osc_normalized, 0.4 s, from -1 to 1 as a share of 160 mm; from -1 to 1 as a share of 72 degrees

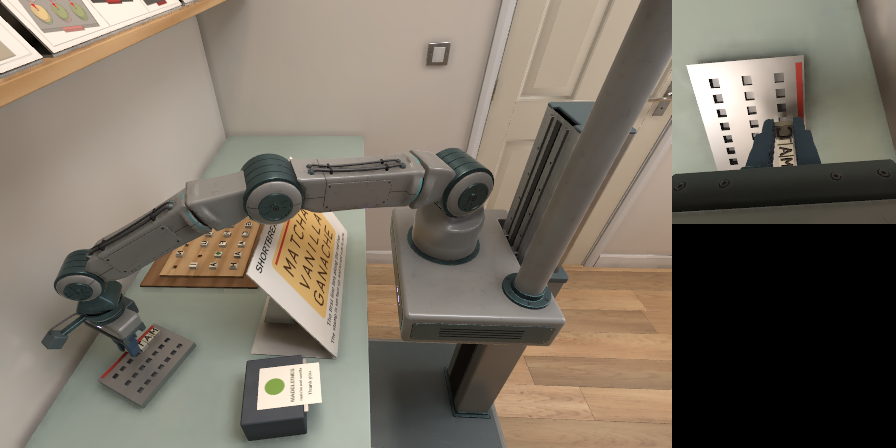R 742 244 53, 6 1 -100, 93 -36 5, 19. Base. Camera 265 620 710, 6 -77 -64, -100 -5 -3

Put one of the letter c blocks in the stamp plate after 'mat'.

[-0.004, -0.005, -0.104, 0.000, 0.000, 0.000, 0.83, 0.000, 0.000, 0.000]
